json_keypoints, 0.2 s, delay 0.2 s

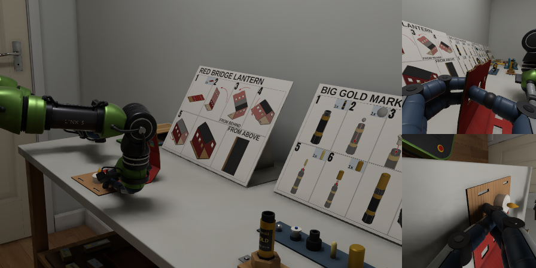R 512 -54 798, -29 68 -67, -27 61 74, 0, tips 0 29 137, 12 28 155, -12 27 155. L 572 122 915, 74 -66 12, -66 -75 -6, 0, tips 0 7 128, 12 -8 130, -12 -9 131. Base. Camera 440 -1143 1236, 25 93 -26, 97 -25 2
{"right": {"points": [546.3, -136.5, 878.4, 514.5, -60.6, 790.5, 509.0, -48.4, 805.4], "thumb": [0.0, 29.4, 137.1], "index": [11.5, 27.9, 155.0], "middle": [-11.5, 27.4, 154.9]}, "left": {"points": [482.8, 201.8, 900.4, 565.0, 115.0, 914.4, 578.2, 130.0, 915.6], "thumb": [0.0, 6.9, 127.5], "index": [11.5, -8.2, 129.9], "middle": [-11.5, -8.8, 131.1]}, "base": [0.0, 0.0, 0.000]}

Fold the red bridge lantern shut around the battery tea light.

{"right": {"points": [543.5, -133.7, 866.6, 512.1, -60.8, 776.0, 506.7, -48.1, 790.4], "thumb": [0.0, 33.8, 133.3], "index": [11.5, -0.8, 148.1], "middle": [-11.5, -3.5, 147.1]}, "left": {"points": [481.9, 200.8, 880.8, 563.2, 113.4, 896.8, 576.4, 128.3, 898.6], "thumb": [0.0, -6.0, 117.6], "index": [11.5, 1.9, 122.8], "middle": [-11.5, 4.0, 122.5]}, "base": [0.0, -0.3, 0.000]}
